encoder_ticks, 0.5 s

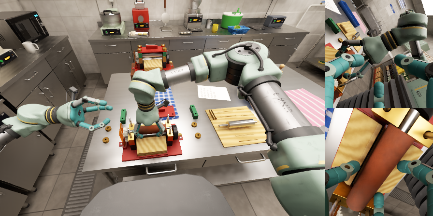R joints 100 12 -106 103 -110 89 63, 440 7 103, 0 0 -100, -100 0 0, 65, tips 0 -41 146, 35 20 147, -35 20 147. L joints 51 62 -58 103 -35 64 -107, 450 153 236, 0 -100 0, 0 0 100, 53, tips 0 35 146, 30 -17 146, -30 -17 147. Torso joints 383. Base. Head -7 45. Camera 108 -8 570, 70 -9 -71, -12 -99 0
3186,2181,846,3218,801,3061,2763,65,0,-41,146,35,20,147,-35,20,147,2625,2751,1393,3215,1646,2771,831,53,0,35,146,30,-17,146,-30,-17,147,383,0,0,2048,1969,2555

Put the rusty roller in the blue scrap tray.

3183,2182,844,3220,797,3057,2765,65,0,-41,146,35,20,147,-36,20,147,2625,2750,1392,3217,1645,2768,834,53,0,35,147,29,-18,147,-29,-17,147,383,0,0,2048,1970,2556
